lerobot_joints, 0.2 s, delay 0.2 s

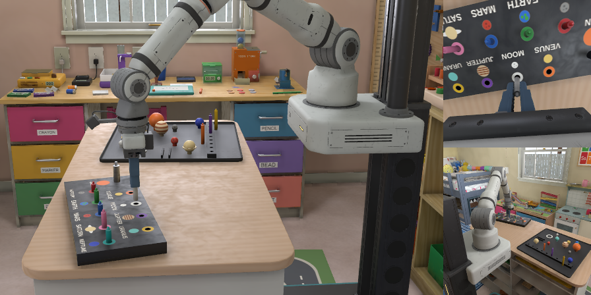R joints -32 57 76 0 47 25, 613 345 84, 0 0 -100, 12 -99 0, 9. Torso joints 568. Base. Camera 527 1598 553, -9 -95 -30, -100 9 1
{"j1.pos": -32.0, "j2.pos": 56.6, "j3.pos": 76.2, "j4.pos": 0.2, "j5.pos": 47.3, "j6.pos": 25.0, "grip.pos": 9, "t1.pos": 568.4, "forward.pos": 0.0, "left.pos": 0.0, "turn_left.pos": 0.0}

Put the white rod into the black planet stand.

{"j1.pos": -32.0, "j2.pos": 57.2, "j3.pos": 76.2, "j4.pos": 0.2, "j5.pos": 46.7, "j6.pos": 25.0, "grip.pos": 0, "t1.pos": 568.4, "forward.pos": -0.1, "left.pos": 0.0, "turn_left.pos": 0.0}
